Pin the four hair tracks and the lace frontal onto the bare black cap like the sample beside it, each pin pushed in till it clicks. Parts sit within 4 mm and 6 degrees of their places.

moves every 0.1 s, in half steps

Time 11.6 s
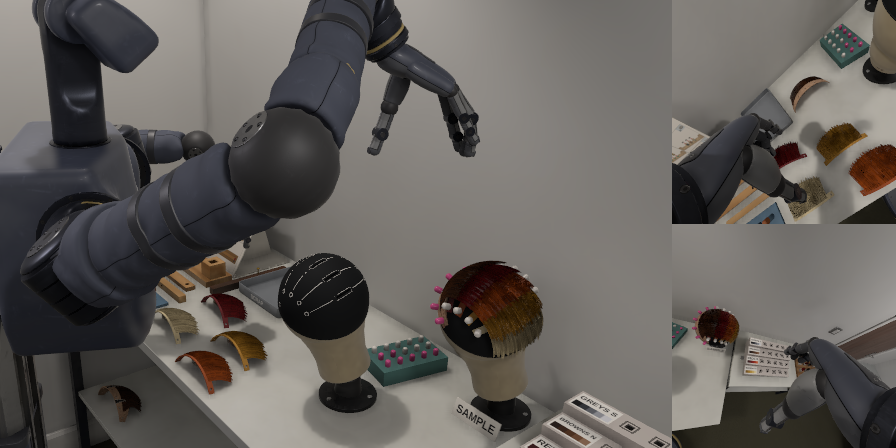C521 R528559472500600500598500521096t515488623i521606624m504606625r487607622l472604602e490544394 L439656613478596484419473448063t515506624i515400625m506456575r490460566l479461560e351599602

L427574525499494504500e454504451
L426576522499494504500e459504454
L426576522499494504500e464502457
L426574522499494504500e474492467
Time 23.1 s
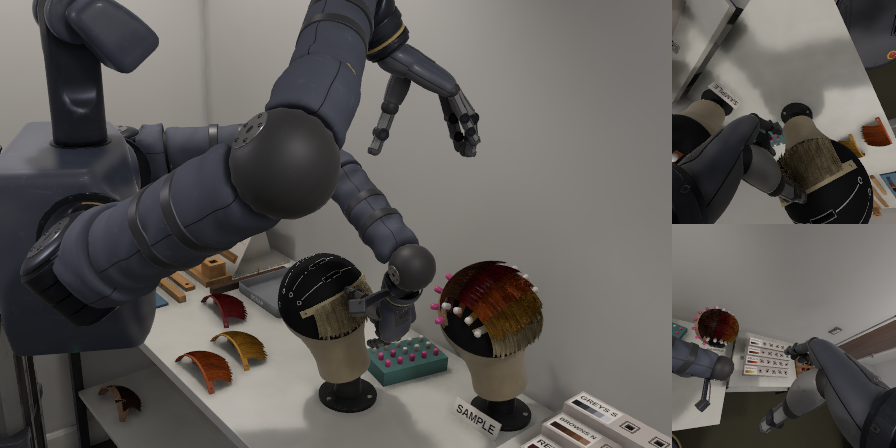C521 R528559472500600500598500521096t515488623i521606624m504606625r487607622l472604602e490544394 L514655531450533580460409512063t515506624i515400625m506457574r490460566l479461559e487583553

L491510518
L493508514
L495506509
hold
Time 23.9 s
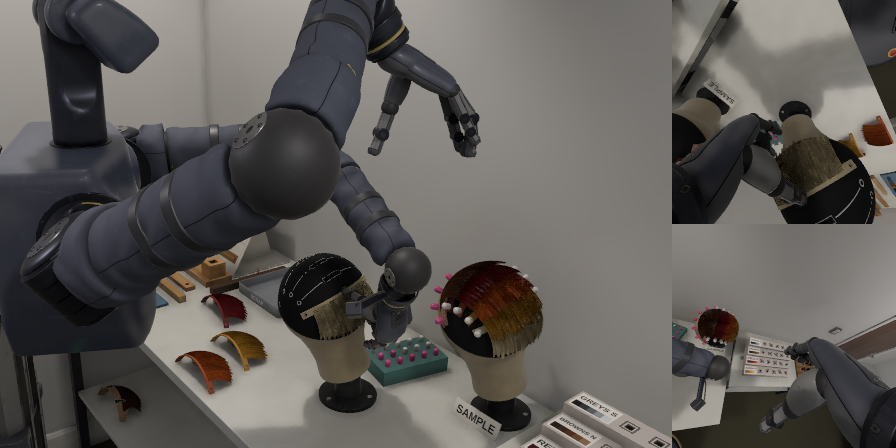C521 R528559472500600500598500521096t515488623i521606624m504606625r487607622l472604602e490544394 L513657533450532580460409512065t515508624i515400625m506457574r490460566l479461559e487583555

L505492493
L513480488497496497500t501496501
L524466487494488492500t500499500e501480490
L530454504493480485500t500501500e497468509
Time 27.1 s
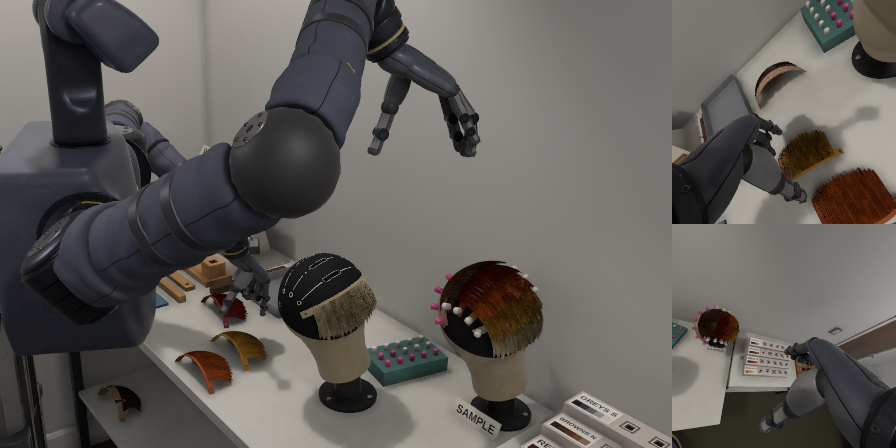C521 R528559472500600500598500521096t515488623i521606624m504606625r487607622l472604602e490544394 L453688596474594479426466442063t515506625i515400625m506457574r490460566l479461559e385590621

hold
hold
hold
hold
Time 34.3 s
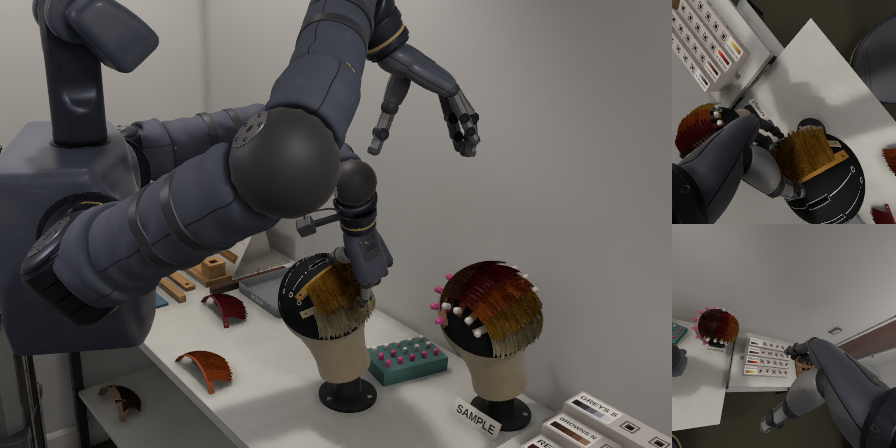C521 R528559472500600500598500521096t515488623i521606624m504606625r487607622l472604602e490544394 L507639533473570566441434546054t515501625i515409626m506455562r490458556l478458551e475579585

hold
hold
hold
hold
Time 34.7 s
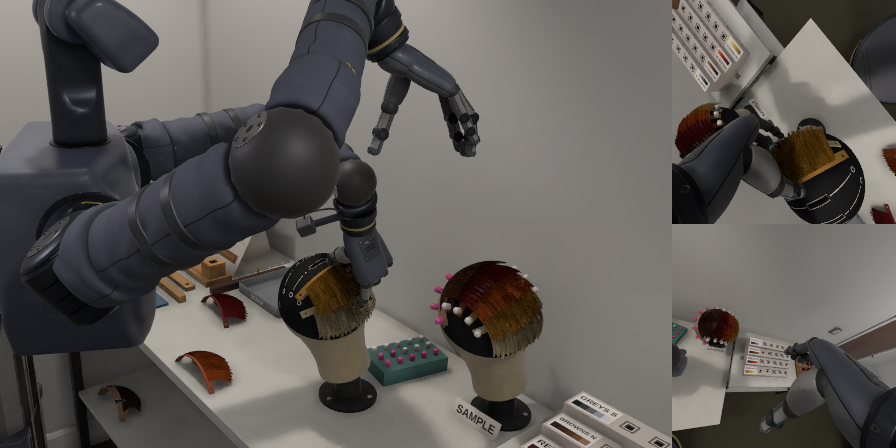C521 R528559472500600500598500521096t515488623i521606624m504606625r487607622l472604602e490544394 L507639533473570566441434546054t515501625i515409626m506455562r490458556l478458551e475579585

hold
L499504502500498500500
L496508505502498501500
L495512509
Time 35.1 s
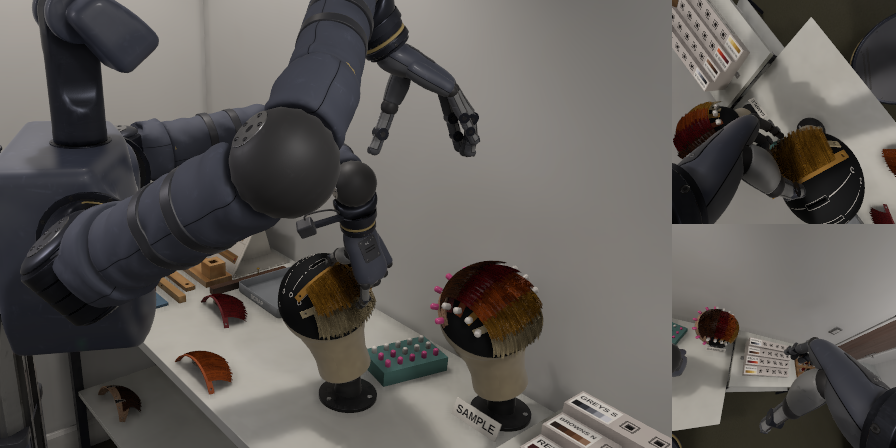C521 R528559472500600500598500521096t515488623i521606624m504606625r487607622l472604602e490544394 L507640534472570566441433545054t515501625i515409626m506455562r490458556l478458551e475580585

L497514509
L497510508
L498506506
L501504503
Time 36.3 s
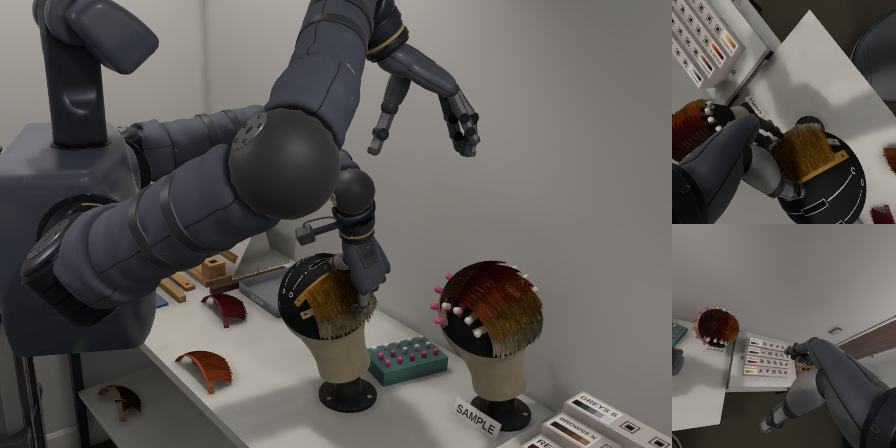C521 R528559472500600500598500521096t515488623i521606624m504606625r487607622l472604602e490545394 L507643536472569566441433545054t516501625i515409626m506455562r490458556l478458551e474580587

hold
hold
hold
hold
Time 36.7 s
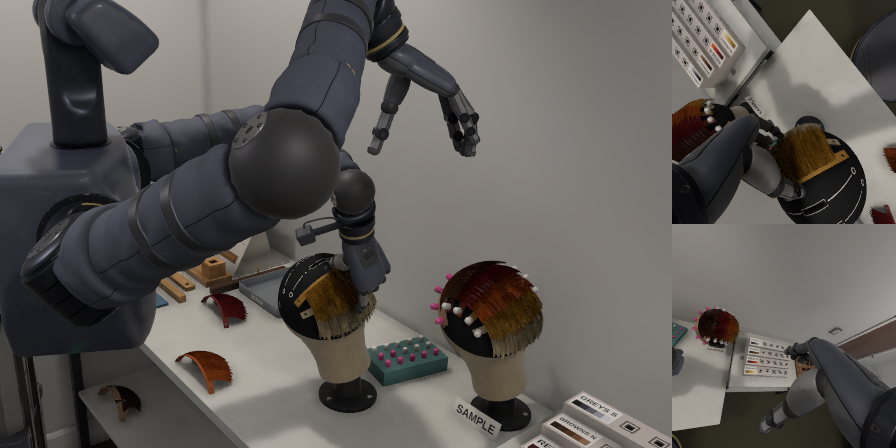C521 R528559472500600500598500521096t515488623i521606624m504606625r487607622l472604602e490545394 L507643536472569566441433545054t516501625i515409626m506455562r490458556l478458551e474580587

hold
Lt500492501i500507501
Lt500498500i500502500
Lt500501500i500499500
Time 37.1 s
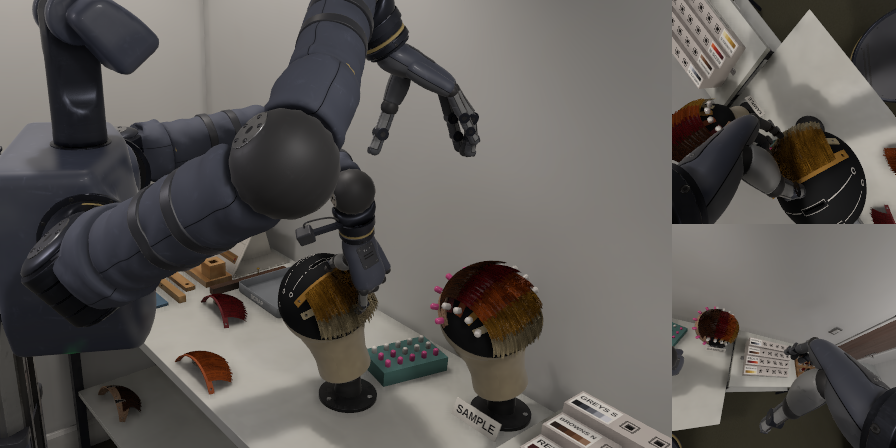C521 R528559472500600500598500521096t515488623i521606624m504606625r487607622l472604602e490545394 L507643536472569566441433545055t515501625i515408626m506455562r490458556l478458551e474580587

Lt500503500i500498500
Lt500504500i500497500
hold
Lt500500501
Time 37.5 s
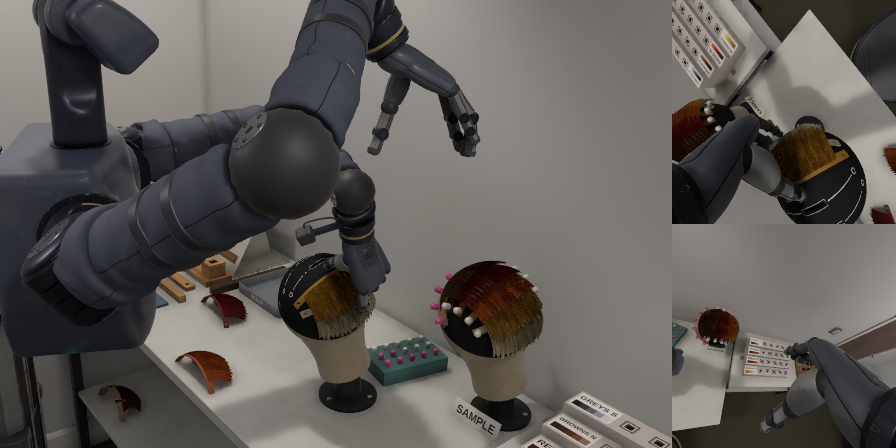C521 R528559472500600500598500521096t515488623i521606624m504606625r487607622l472604602e490545394 L507643536472569566441433545060t515505625i515405626m506455562r490458556l478458551e474580587

Lt500499500i500497500m500501505r500502503l500501501
Lt500500499i500496500m500501506r500502506l500502505
Lt500501499m500500506r500500505l500501504
Lm500500506r500500503l500500504
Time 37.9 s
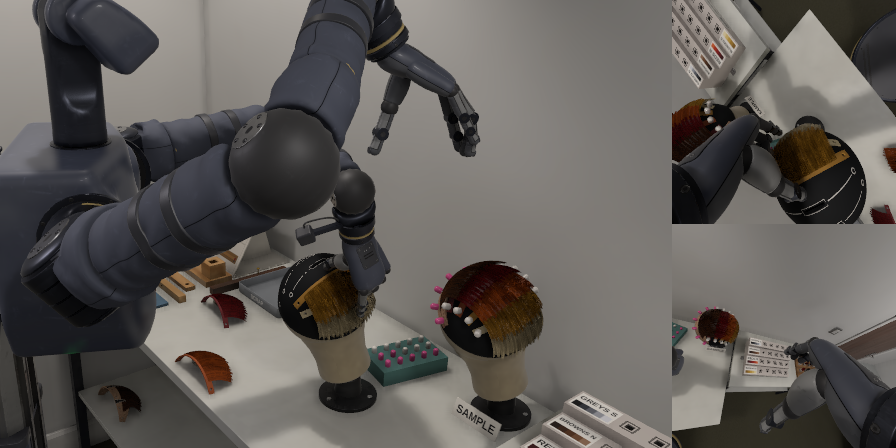C521 R528559472500600500598500521096t515488623i521606624m504606625r487607622l472604602e490545394 L507643536472569566441433545062t515505624i515400626m506456568r490460561l478460555e474580587

Lm500500505r500500502l501501504
Lt500501500m500501504r500500502l501501504
Lr500500502
Lr500500502
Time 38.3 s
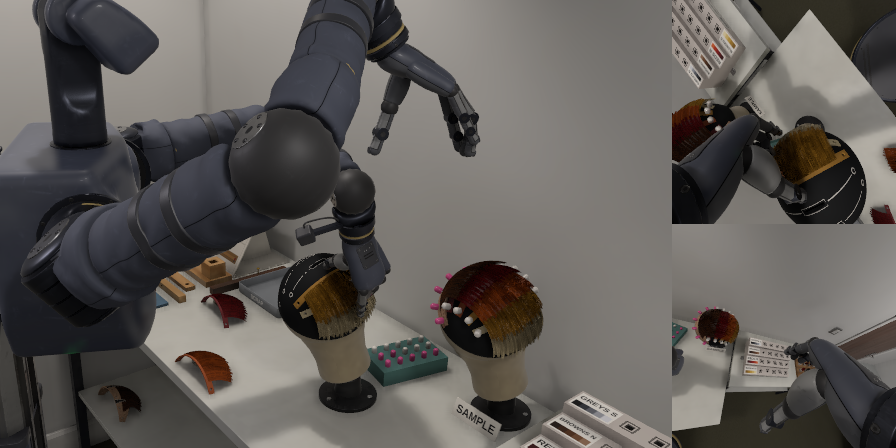C521 R528559472500600500598500521096t515488623i521606624m504606625r487607622l472604602e490545394 L507643536472569566441433545063t515506624i515401626m506457573r490459564l479461559e474580587

Lm500500501r500500502
hold
hold
hold
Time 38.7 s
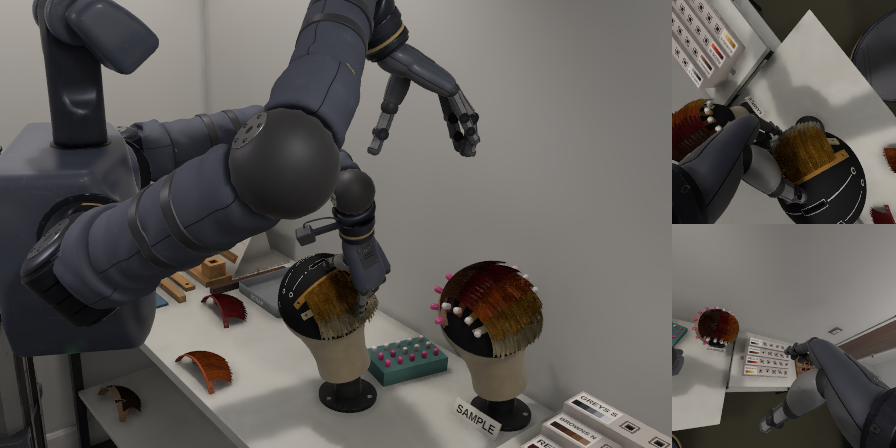C521 R528559472500600500598500521096t515488623i521606624m504606625r487607622l472604602e490545394 L507643536472569566441433545063t515506624i515401626m506457574r490459566l479461559e474580587

hold
hold
hold
hold
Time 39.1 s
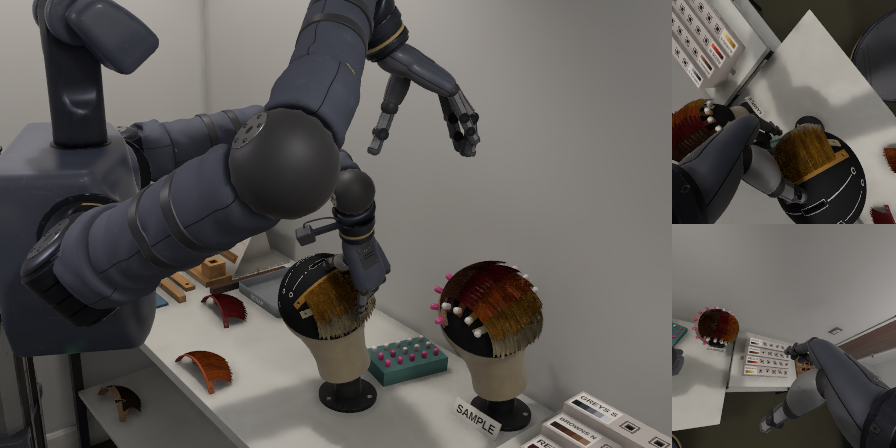C521 R528559472500600500598500521096t515488623i521606624m504606625r487607622l472604602e490545394 L507643536472569566441433545063t515506624i515401626m506457574r490459566l479461559e474580587

hold
hold
hold
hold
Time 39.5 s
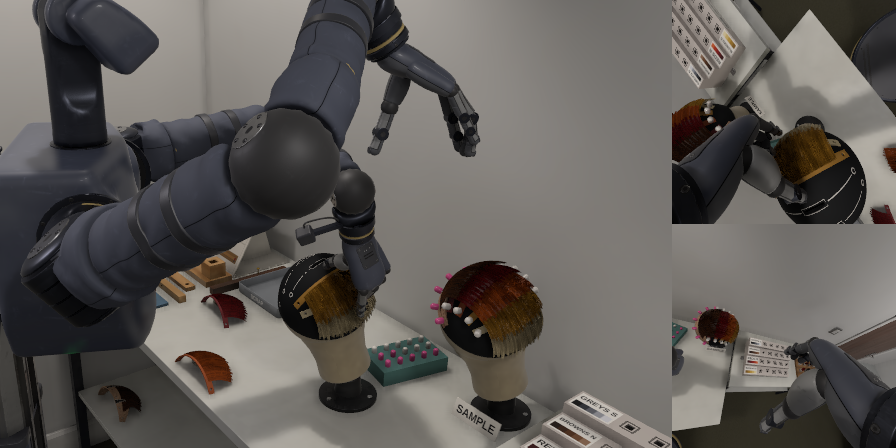C521 R528559472500600500598500521096t515488623i521606624m504606625r487607622l472604602e490545394 L507643536472569566441433545063t515506624i515401626m506457574r490459566l479461559e474580587

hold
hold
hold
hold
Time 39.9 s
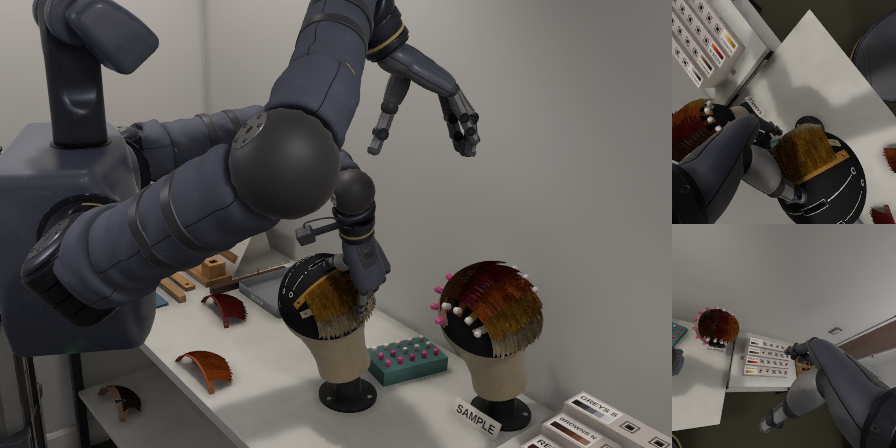C521 R528559472500600500598500521096t515488623i521606624m504606625r487607622l472604602e490545394 L507643536472569566441433545063t515506624i515401626m506457574r490459566l479461559e474580587

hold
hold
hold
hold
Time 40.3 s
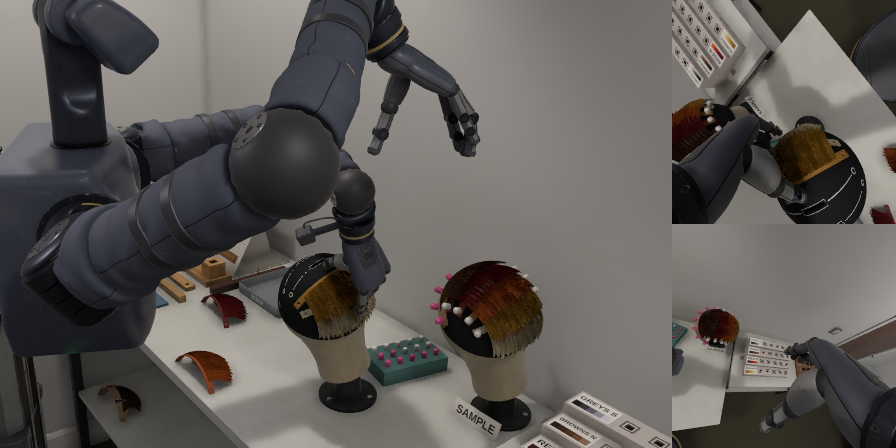C521 R528559472500600500598500521096t515488623i521606624m504606625r487607622l472604602e490545394 L507643536472569566441433545063t515506624i515401626m506457574r490459566l479461559e474580587

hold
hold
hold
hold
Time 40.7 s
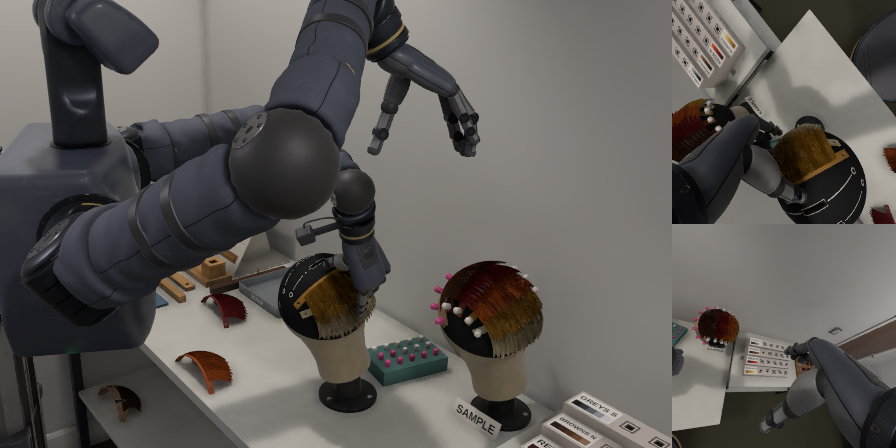C521 R528559472500600500598500521096t515488623i521606624m504606625r487607622l472604602e490545394 L507643536472569566441433545063t515506624i515401626m506457574r490459566l479461559e474580587

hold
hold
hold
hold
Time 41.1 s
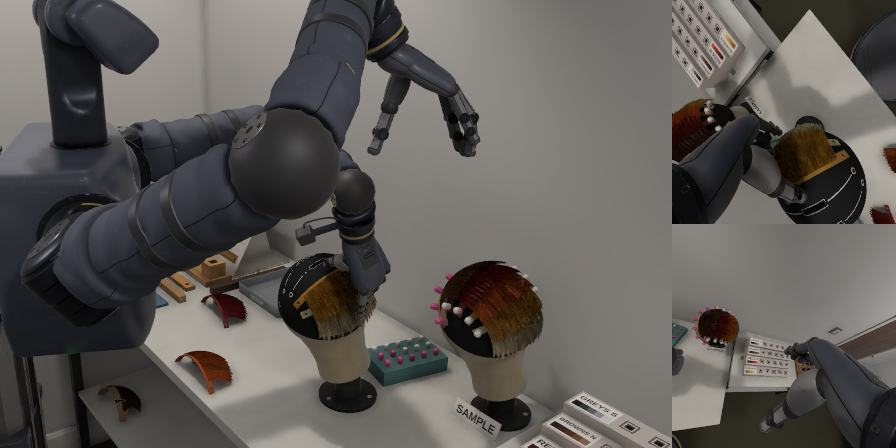C521 R528559472500600500598500521096t515488623i521606624m504606625r487607622l472604602e490545394 L507643536472569566441433545063t515506624i515401626m506457574r490459566l479461559e474580587

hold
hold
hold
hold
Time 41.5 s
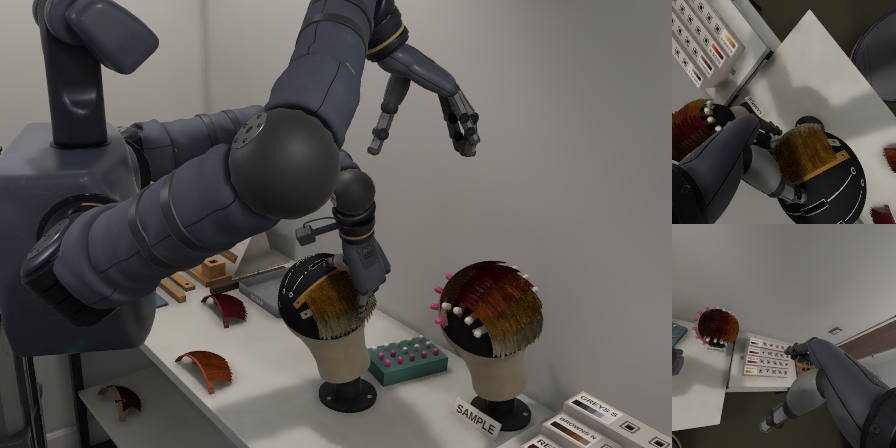C521 R528559472500600500598500521096t515488623i521606624m504606625r487607622l472604602e490545394 L507643536472569566441433545063t515506624i515401626m506457574r490459566l479461559e474580587

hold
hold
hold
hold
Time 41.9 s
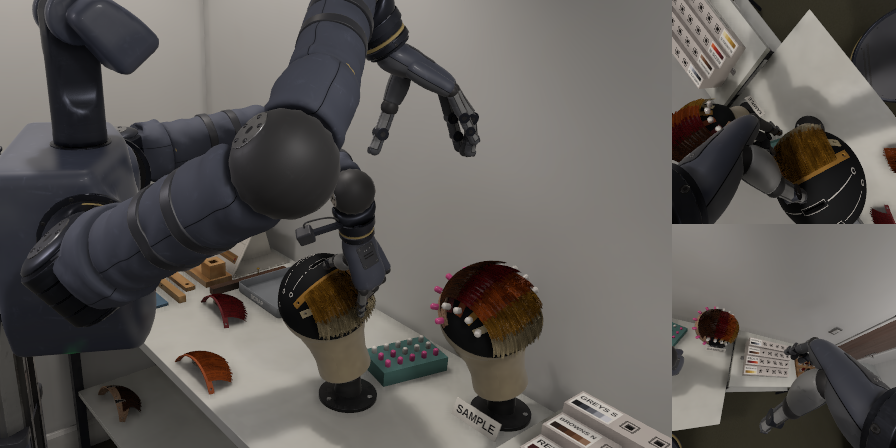C521 R528559472500600500598500521096t515488623i521606624m504606625r487607622l472604602e490545394 L507643536472569566441433545063t515506624i515401626m506457574r490459566l479461559e474580587

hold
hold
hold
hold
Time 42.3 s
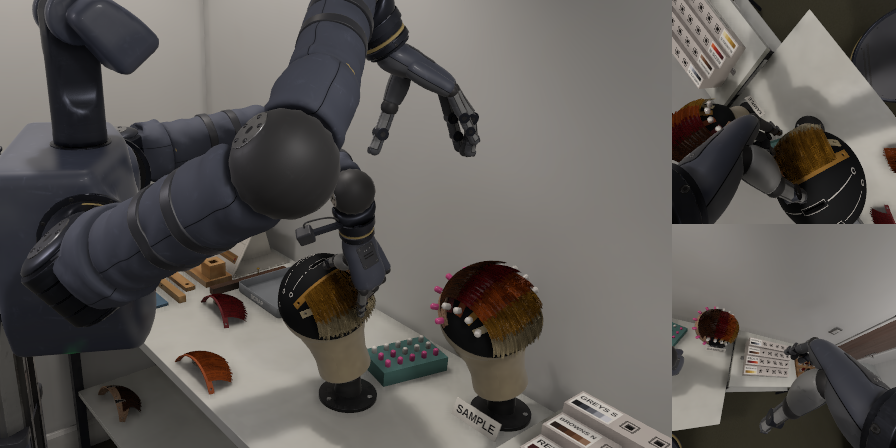C521 R528559472500600500598500521096t515488623i521606624m504606625r487607622l472604602e490545394 L507643536472569566441433545063t515506624i515401626m506457574r490459566l479461559e474580587

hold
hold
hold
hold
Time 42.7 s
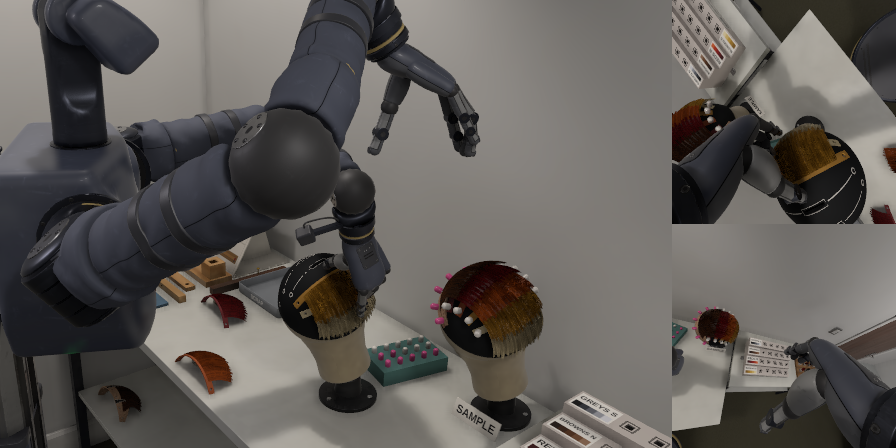C521 R528559472500600500598500521096t515488623i521606624m504606625r487607622l472604602e490545394 L507643536472569566441433545063t515506624i515401626m506457574r490459566l479461559e474580587

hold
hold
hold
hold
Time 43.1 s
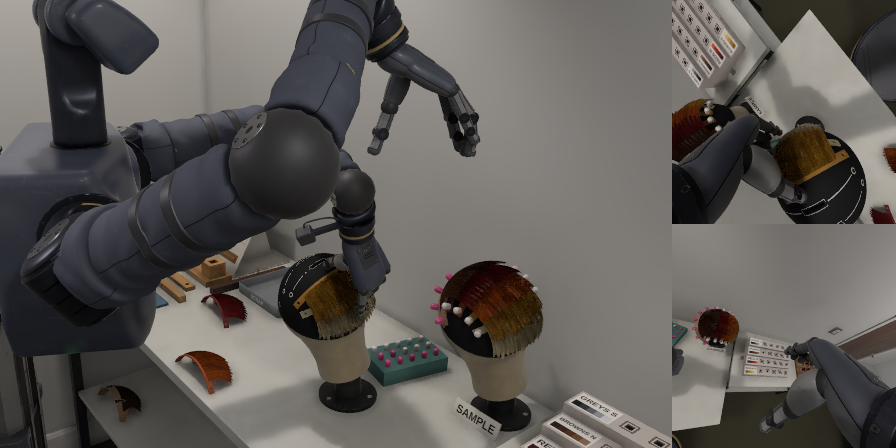C521 R528559472500600500598500521096t515488623i521606624m504606625r487607622l472604602e490545394 L507643536472569566441433545063t515506624i515401626m506457574r490459566l479461559e474580587

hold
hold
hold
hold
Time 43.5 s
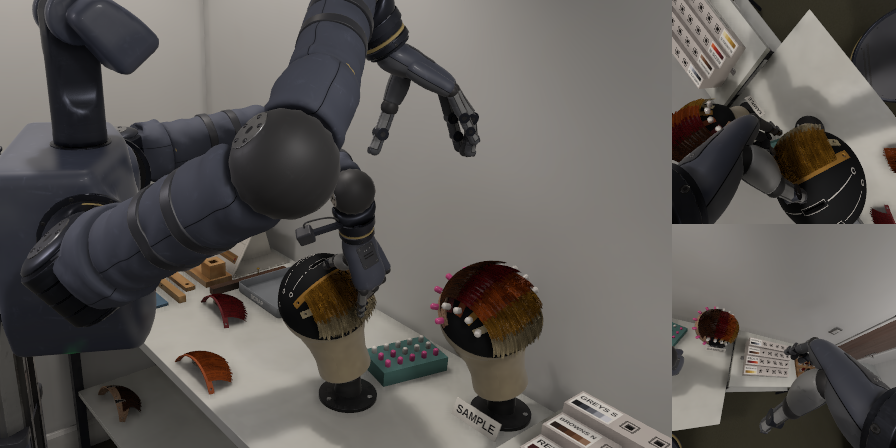C521 R528559472500600500598500521096t515488623i521606624m504606625r487607622l472604602e490545394 L507643536472569566441433545063t515506624i515401626m506457574r490459566l479461559e474580587

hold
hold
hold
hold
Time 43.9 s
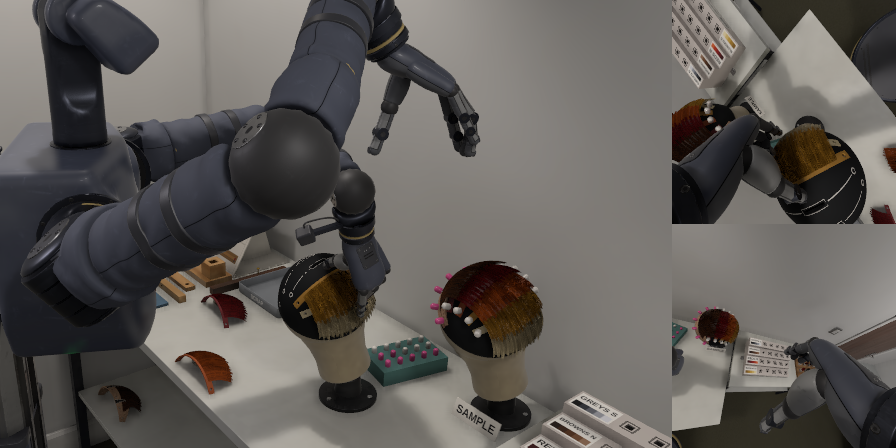C521 R528559472500600500598500521096t515488623i521606624m504606625r487607622l472604602e490545394 L507643536472569566441433545063t515506624i515401626m506457574r490459566l479461559e474580587

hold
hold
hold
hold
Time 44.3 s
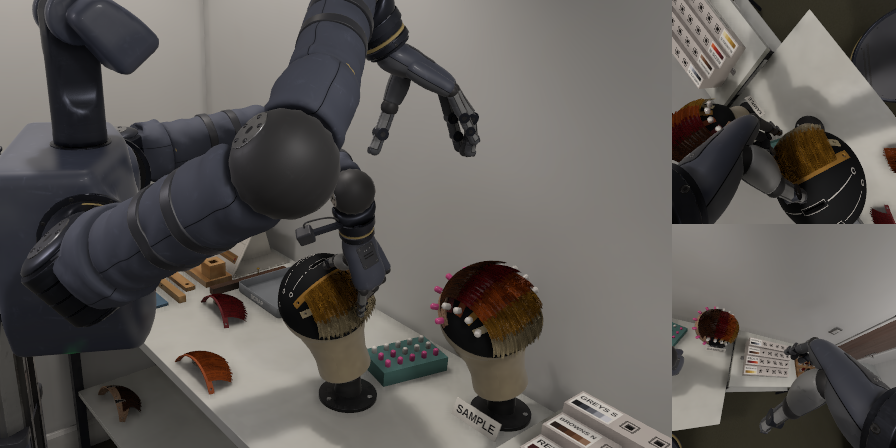C521 R528559472500600500598500521096t515488623i521606624m504606625r487607622l472604602e490545394 L507643536472569566441433545063t515506624i515401626m506457574r490459566l479461559e474580587

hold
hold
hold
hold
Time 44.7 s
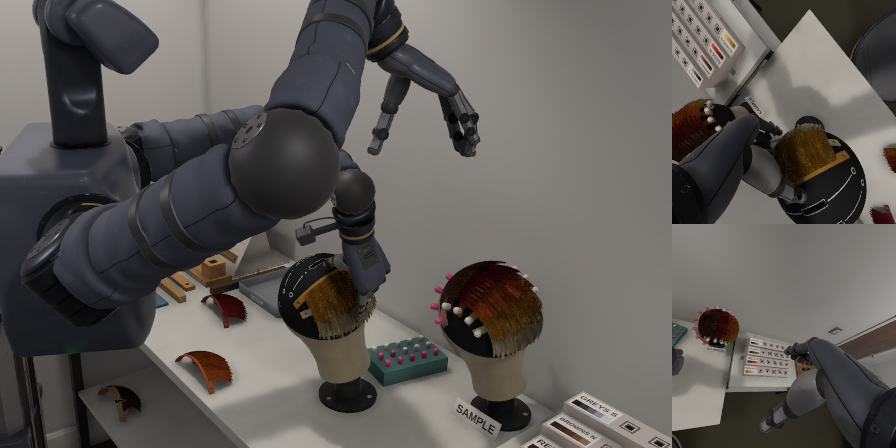C521 R528559472500600500598500521096t515488623i521606624m504606625r487607622l472604602e490545394 L507643536472569566441433545063t515506624i515401626m506457574r490459566l479461559e474580587

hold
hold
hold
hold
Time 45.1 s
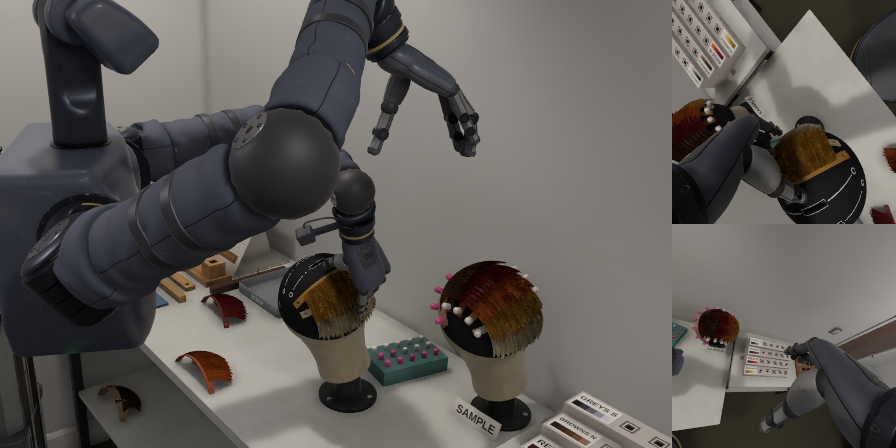C521 R528559472500600500598500521096t515488623i521606624m504606625r487607622l472604602e490545394 L507643536472569566441433545063t515506624i515401626m506457574r490459566l479461559e474580587

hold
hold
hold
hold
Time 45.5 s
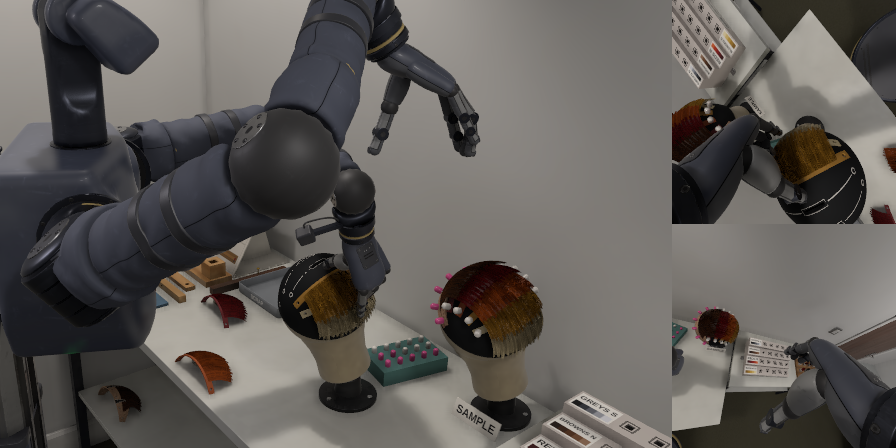C521 R528559472500600500598500521096t515488623i521606624m504606625r487607622l472604602e490545394 L507643536472569566441433545063t515506624i515401626m506457574r490459566l479461559e474580587

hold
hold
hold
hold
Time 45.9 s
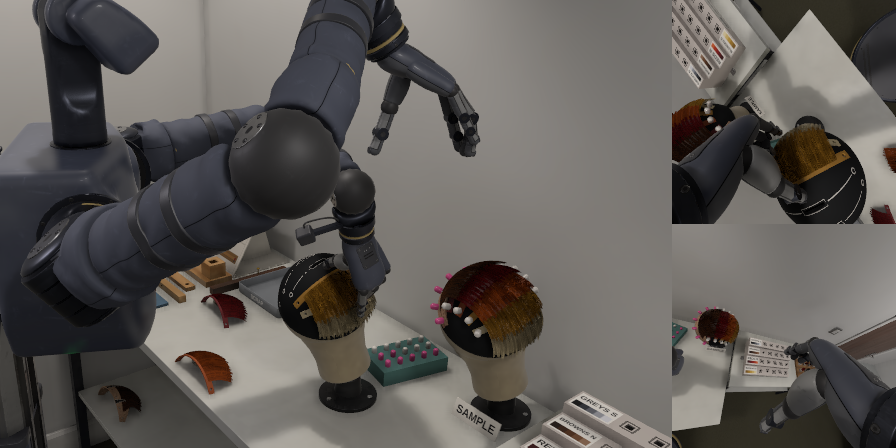C521 R528559472500600500598500521096t515488623i521606624m504606625r487607622l472604602e490545394 L507643536472569566441433545063t515506624i515401626m506457574r490459566l479461559e474580587

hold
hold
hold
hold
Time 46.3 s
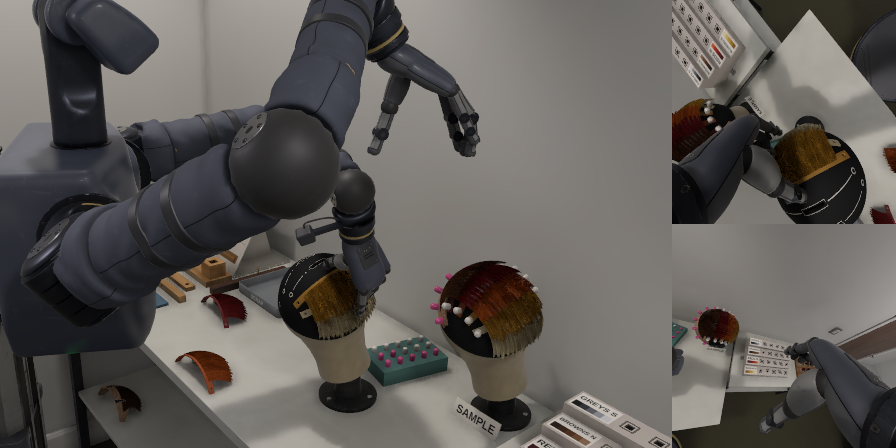C521 R528559472500600500598500521096t515488623i521606624m504606625r487607622l472604602e490545394 L507643536472569566441433545063t515506624i515401626m506457574r490459566l479461559e474580587

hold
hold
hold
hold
